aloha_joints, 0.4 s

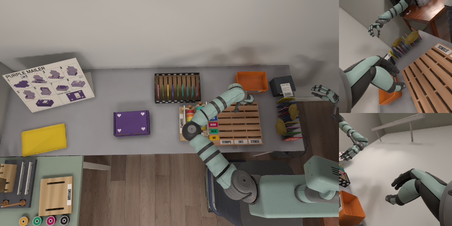R joints 20 48 0 92 145 -55 -59, 535 -281 1059, 51 68 -53, 32 42 85, 26, tips 13 20 105, 18 59 105, 4 59 105. L joints 74 58 -62 99 123 -69 -12, 484 98 1022, 0 0 -100, -15 99 0, 26, tips 13 -20 105, 18 -59 105, 4 -58 105. Torso joints 283. Base. Camera 102 514 2206, 27 0 -96, -2 -100 -1
[1.293, 1.005, -1.088, 1.725, 2.148, -1.201, -0.203, 0.33, 0.013, -0.020, 0.105, 0.018, -0.059, 0.105, 0.004, -0.058, 0.105, 0.347, 0.840, 0.008, 1.599, 2.535, -0.952, -1.024, 0.32, 0.013, 0.020, 0.105, 0.018, 0.059, 0.105, 0.004, 0.059, 0.105, 0.283, 0.000, 0.000, 0.000]

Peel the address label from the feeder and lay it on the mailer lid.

[1.289, 1.007, -1.086, 1.725, 2.151, -1.200, -0.207, 0.33, 0.013, -0.020, 0.105, 0.018, -0.060, 0.105, 0.004, -0.058, 0.105, 0.348, 0.841, 0.006, 1.603, 2.530, -0.947, -1.023, 0.32, 0.013, 0.020, 0.105, 0.018, 0.058, 0.106, 0.004, 0.059, 0.105, 0.283, 0.000, -0.043, 0.000]
